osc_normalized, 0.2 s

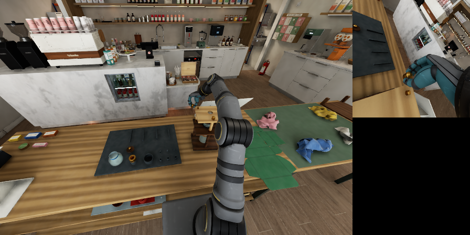R 614 -52 1134, 0 0 -100, 82 57 0, 12, tips 14 29 103, 20 54 105, 5 53 104. Base. Head -9 41. Camera 23 146 1570, 74 -11 -66, -15 -99 0

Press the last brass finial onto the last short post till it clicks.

[0.013, -0.117, 0.025, -0.006, 0.001, -0.005, 1.00, 0.000, 0.000, 0.000, 0.000, 0.000, 0.000, 0.000, 0.000, 0.000, 0.000, 0.000, 0.000, 0.000, 0.000]
